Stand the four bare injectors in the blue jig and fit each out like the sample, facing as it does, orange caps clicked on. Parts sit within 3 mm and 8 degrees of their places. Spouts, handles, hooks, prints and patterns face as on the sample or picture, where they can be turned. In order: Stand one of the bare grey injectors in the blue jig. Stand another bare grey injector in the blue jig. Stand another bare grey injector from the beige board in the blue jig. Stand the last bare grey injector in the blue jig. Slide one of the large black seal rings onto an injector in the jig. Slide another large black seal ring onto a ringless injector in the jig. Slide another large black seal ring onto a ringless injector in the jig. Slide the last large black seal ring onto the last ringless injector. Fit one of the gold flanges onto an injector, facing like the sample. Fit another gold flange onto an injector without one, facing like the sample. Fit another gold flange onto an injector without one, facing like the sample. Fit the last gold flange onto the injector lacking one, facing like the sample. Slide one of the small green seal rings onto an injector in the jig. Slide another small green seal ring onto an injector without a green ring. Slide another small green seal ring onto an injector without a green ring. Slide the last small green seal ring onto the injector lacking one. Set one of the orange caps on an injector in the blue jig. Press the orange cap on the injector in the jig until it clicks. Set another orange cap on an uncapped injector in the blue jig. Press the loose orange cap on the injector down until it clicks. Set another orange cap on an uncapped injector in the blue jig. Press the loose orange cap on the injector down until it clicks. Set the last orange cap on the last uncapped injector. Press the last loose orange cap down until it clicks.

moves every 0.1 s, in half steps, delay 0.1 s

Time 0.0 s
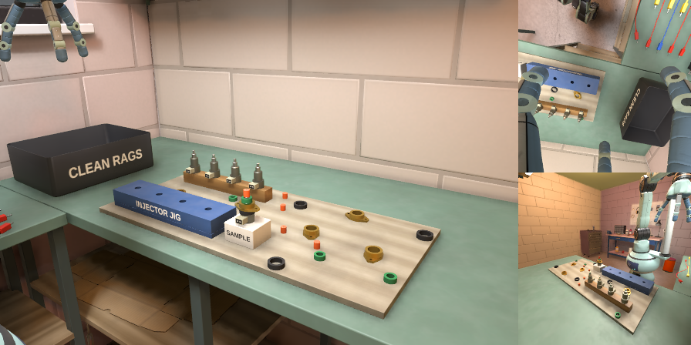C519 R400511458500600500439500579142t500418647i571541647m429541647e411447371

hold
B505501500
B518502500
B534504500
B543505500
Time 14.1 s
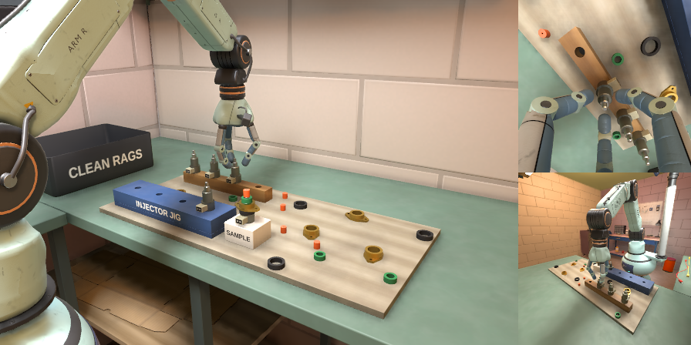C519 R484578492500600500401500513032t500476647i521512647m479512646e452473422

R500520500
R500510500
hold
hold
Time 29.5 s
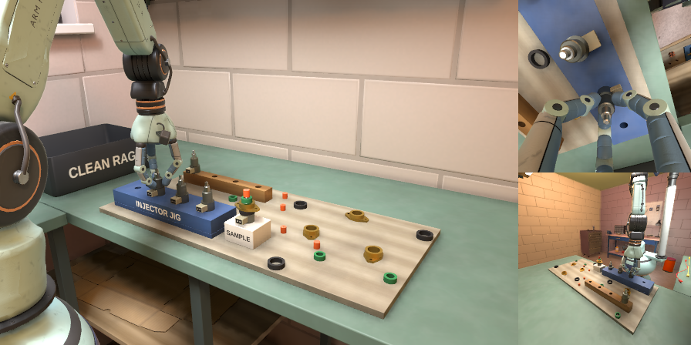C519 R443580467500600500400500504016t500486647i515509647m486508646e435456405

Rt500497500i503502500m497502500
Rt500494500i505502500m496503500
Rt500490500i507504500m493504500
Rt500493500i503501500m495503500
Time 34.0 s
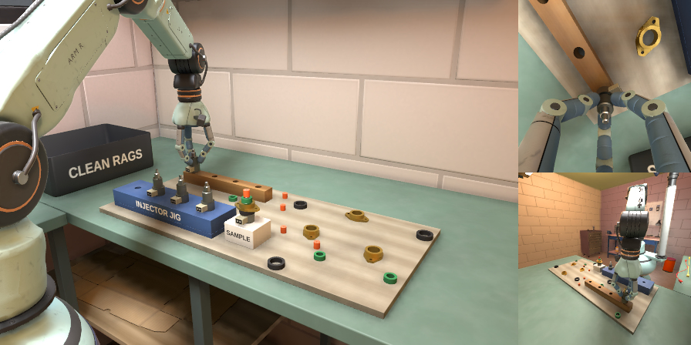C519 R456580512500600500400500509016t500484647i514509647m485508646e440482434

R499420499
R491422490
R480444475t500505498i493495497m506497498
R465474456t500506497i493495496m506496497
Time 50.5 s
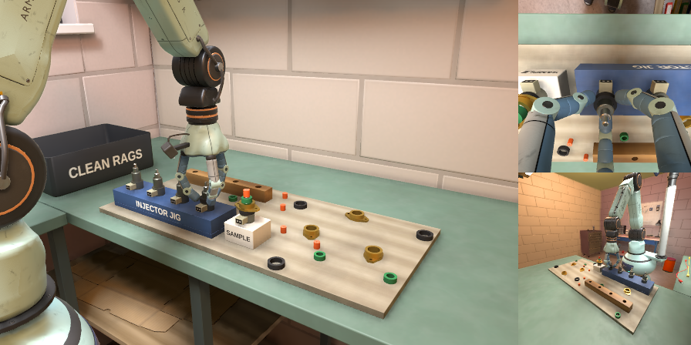C519 R472581445500600500458500591030t500477646i520512646m481513646e443453394

Ri503501500m496501500
hold
R501488499
R504464496
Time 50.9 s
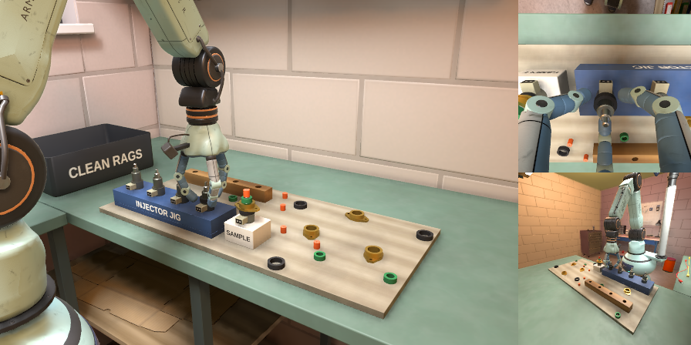C519 R472580445500600500458500591039t500472646i524514646m476514646e443453394

R513446482500498500500
R528436463500496500500
R546446447500496500500
R558468433499496501500
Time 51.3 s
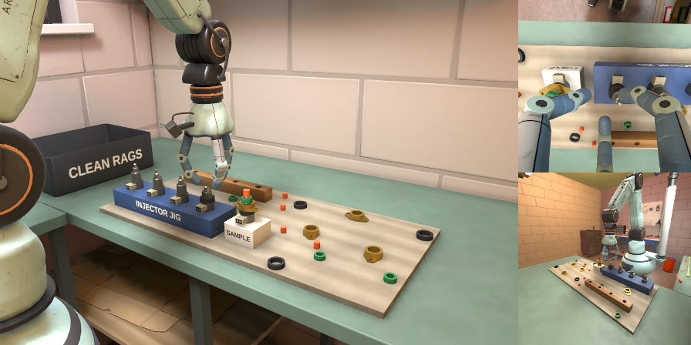C519 R477568440500600501457500590039t500472646i524514646m476514646e439449386

R564488425499494501500
R564502425500494500500
R565514423500494500500
R563524423499494499500
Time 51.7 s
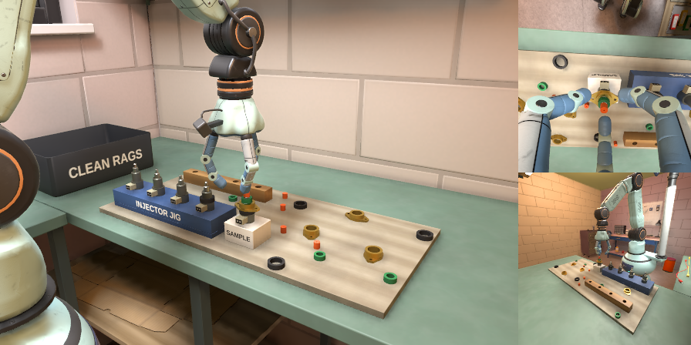C519 R491566423499600501453499588039t500472646i524514646m476514646e439448380

R560540429499494499500
R552556438499496499500
R540564455499496499500
R522562474
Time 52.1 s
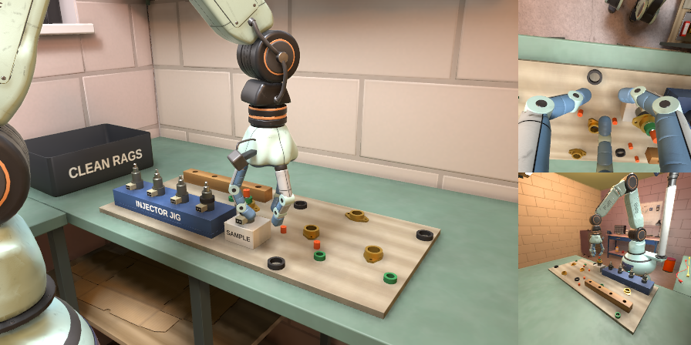C519 R503576408499600501450499586039t500472646i524514646m476514646e447450381

R509546489
R500522497
hold
R500500500
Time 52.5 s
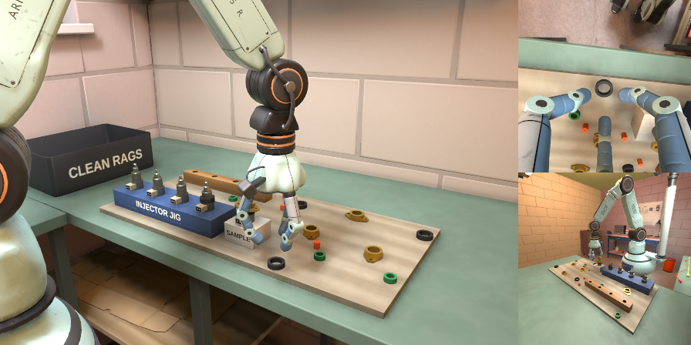C519 R505584406499600500449499586039t500472646i524514646m476514646e455454383

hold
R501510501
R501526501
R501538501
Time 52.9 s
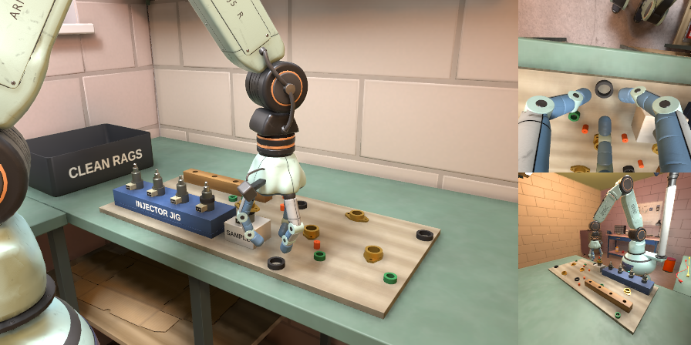C519 R505585406500600500449500586039t500472646i524514646m476514646e455454383

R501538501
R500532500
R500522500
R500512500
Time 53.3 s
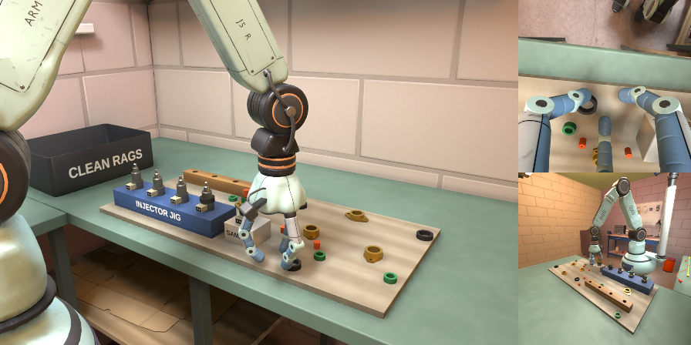C519 R506593406500600500449500586039t500472646i524514646m476514646e461458386

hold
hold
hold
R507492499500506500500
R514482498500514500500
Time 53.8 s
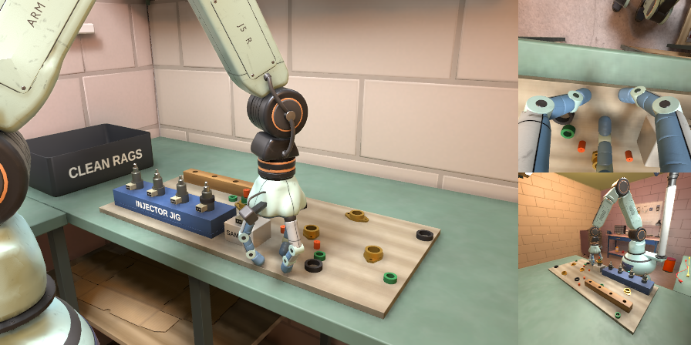C519 R506594406500600500449500586039t500472646i524514646m476514646e462458387

R520482495500524500500
R526486495500530500500
R528490496499532501500
R528492496499532501500
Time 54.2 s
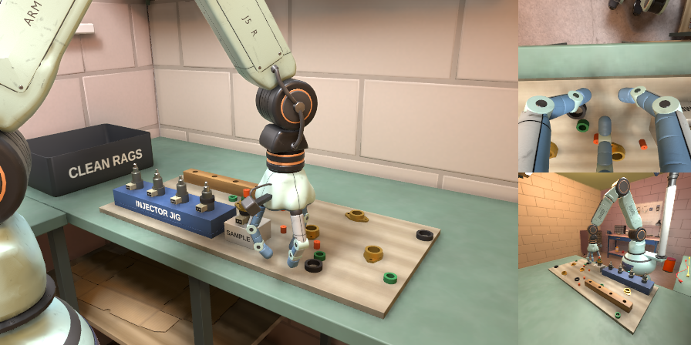C519 R509591406500600501461499592039t500472646i524514646m476514646e462458385

R528494496499532499500
R528494496499534499500
R530496497500534500500
R527500497500532500500
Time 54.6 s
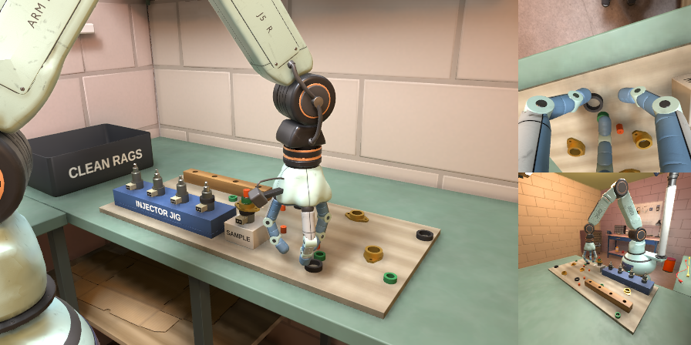C519 R516589405500600500489500599039t500472646i524514646m476514646e464459385

R521508497500524500500
R517514498500518500500
R507518499
R501520499
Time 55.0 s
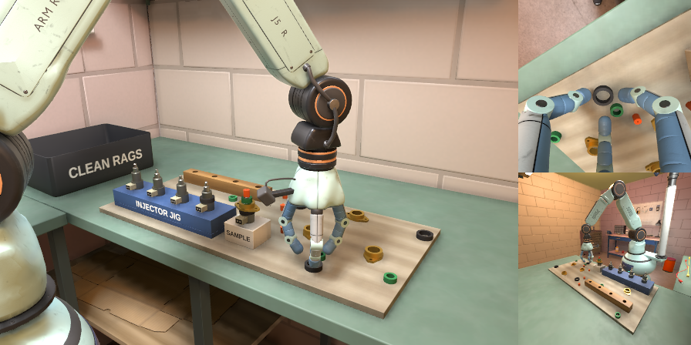C519 R521590404499600500508500600039t500472646i524514646m476514646e468462385

R500516500
R500512500
hold
hold
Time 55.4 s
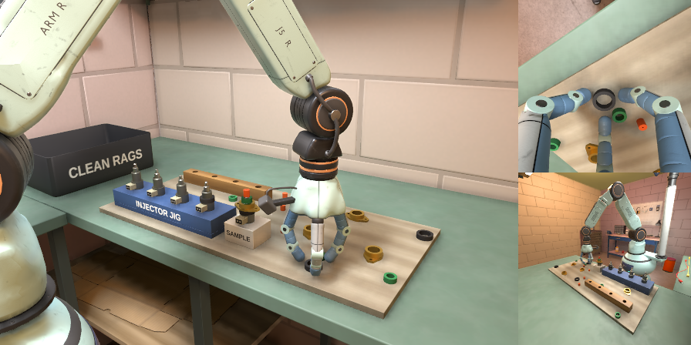C519 R522594404499600500509500600039t500472646i524514646m476514646e470463386

hold
Rt500504500i496498500m503498500
hold
Rt500504500i496498500
Rt500504500i496498500m503498500
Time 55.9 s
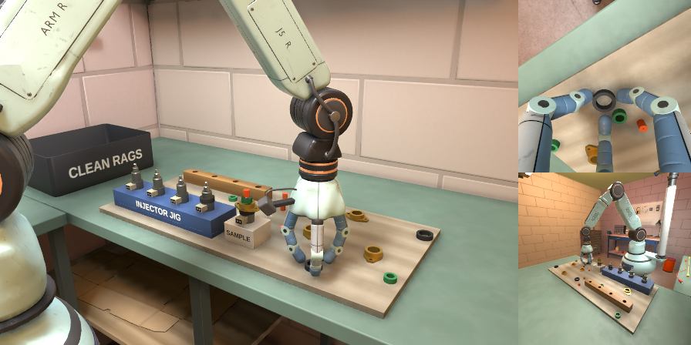C519 R521594404499600500509500600036t500474646i523513646m477513646e470463386

Rt500504500i496498500
Rt500499500i500499500m503498501
Ri501500500m503498501
Rm504498500
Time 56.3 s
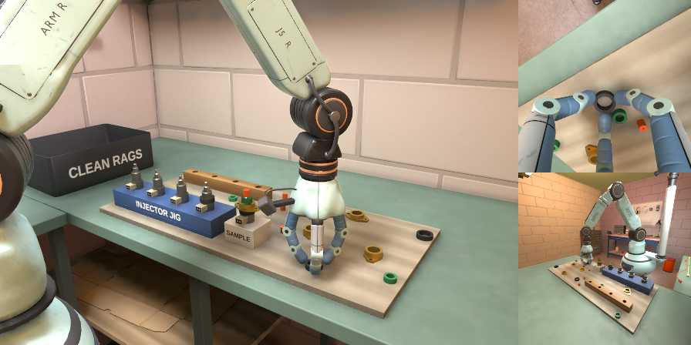C519 R521594404499600500509500600028t500478647i519512647m481511646e470463386

Rm505497500
Rm505497500
Rt500501500i498499499m501499499
hold
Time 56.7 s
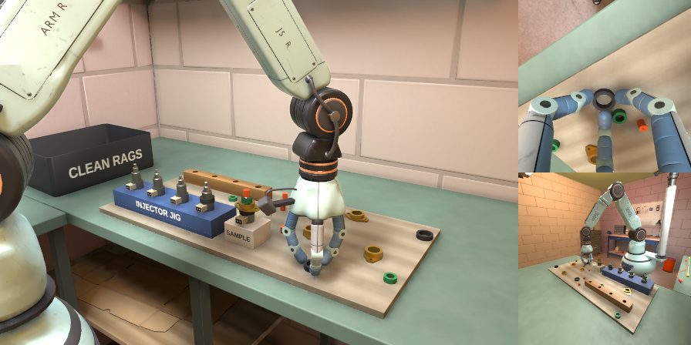C519 R522594404499600500509500600027t500476647i520512647m485509647e470463386

R499488501
R499466501
R493440507
R485422514500498500500
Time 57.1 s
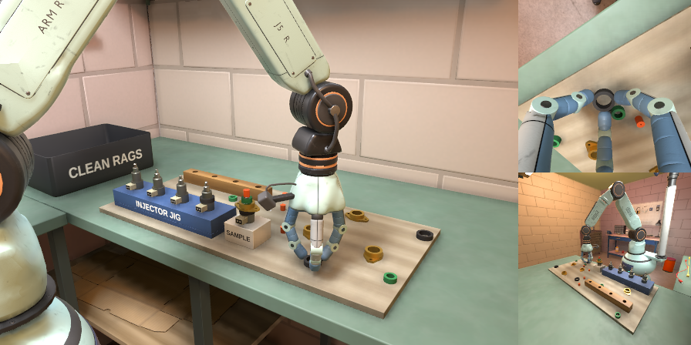C519 R521592404499600500509500600027t500476647i519511646m484509646e468462385

R472416523500494500500
R458422534500492500500
R444436546500490500500
R436452554500488500500
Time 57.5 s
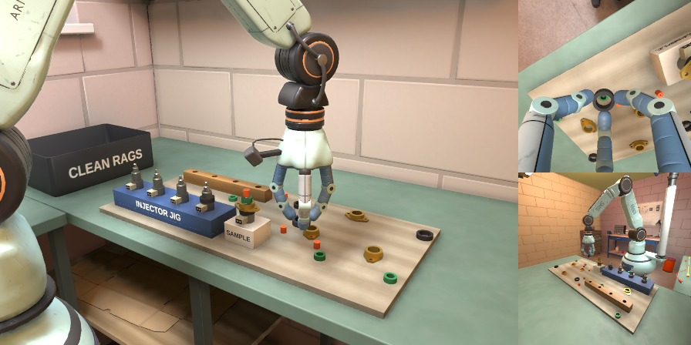C519 R515573409500600500505500600027t500476647i519511646m484509646e455454382

R430470559501486501500
R425484561500486503500
R425492561499484501500
R424500562501484501500
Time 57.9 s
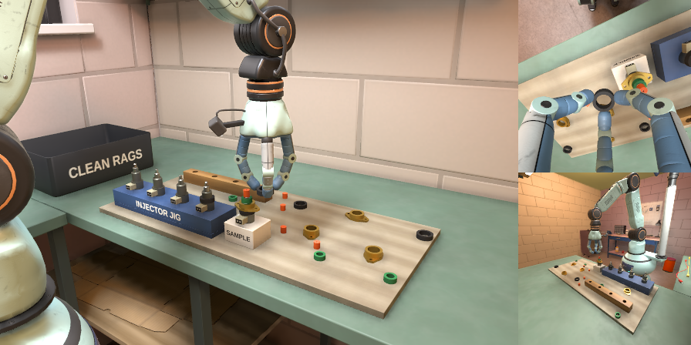C519 R500566422500600500495500600027t500476647i519511646m484509646e444449382

R425504563501486501500
R424504565501486501500
R424504565501486501500
R425504563501486501500
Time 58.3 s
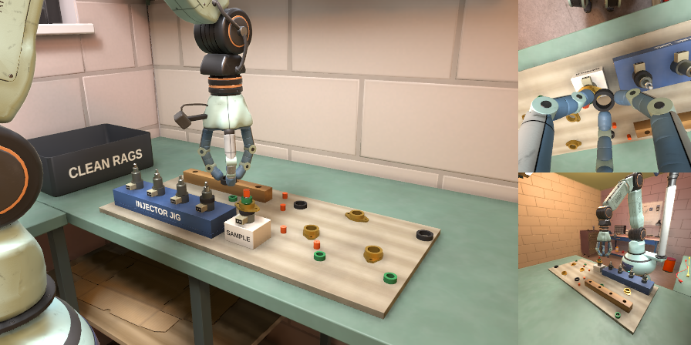C519 R483566436500600499484501599027t500476647i519511646m484509646e439448383

R425504563501484501500
R425504563501484501500
R433504557501488501500
R444502546501490501500
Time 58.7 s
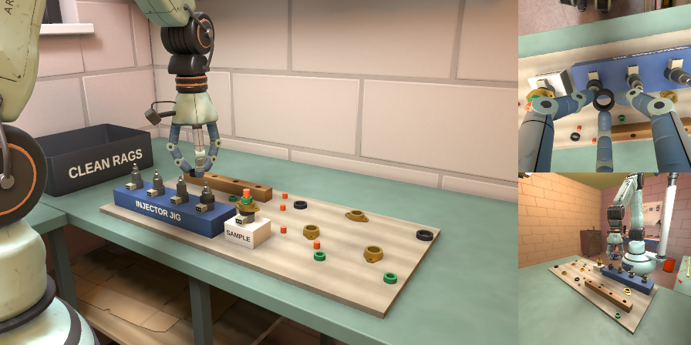C519 R468566448500600500474501596027t500476647i519511646m484509646e437449388

R463502531501492501500
R485502514
hold
hold
